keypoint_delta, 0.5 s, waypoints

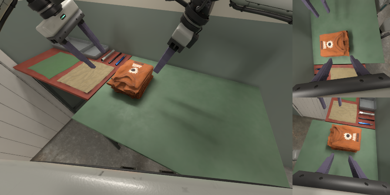R 57 251 368, -39 91 17, 40 0 92, 60. L -206 232 393, 33 93 18, -36 30 -89, 74. Base. Head 5 52. Camera 1236, 0 79 62, 100 0 0

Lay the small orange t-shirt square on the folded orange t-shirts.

R500500500 L477490529492494458501518474 B500500500 E499500
